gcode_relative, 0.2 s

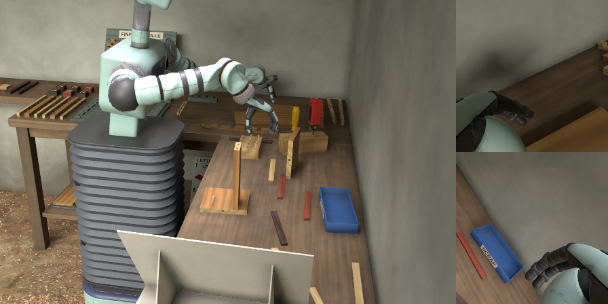R 523 -391 323, 0 0 -100, 97 26 0, 45, tips 13 10 104, 18 68 106, 4 68 105. L 497 709 59, 42 2 -91, 4 -100 0, 81, tips 13 8 104, 18 -86 105, 3 -86 105. Base. Camera 634 -1811 893, -13 90 -41, 99 15 2

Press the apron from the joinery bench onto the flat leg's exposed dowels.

T1 G91 G1 X0.0 Y0.0 Z0.0 A0.0 B0.0 C0.0 S44.4
T2 G91 G1 X-0.2 Y0.0 Z-22.0 A-0.2 B-0.2 C-1.6 S80.6
